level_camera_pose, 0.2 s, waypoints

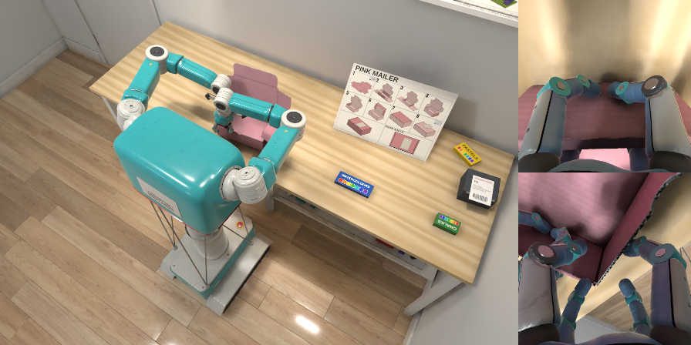R -222 1244 1033, -16 97 18, -73 1 -69, 53, tips 0 -33 123, 32 0 123, 0 33 123, -31 0 123. L -216 1297 1123, 0 100 0, -28 -1 96, 13, tips 0 14 118, 15 0 118, 0 -12 116, -11 0 116. Base. Camera 1322, -4 84 53, 100 5 0
R445811508484597518427501431053t500500500i500500500m500500500r500500500 L446824531500600500472499596013t500500500i500500500m500500500r500500500 B500500500

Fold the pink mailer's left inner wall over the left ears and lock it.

R445812509485597518428501431052i500500501r495500501 L446825531499600501472499596000t500488492i478500485m500518488r518500487
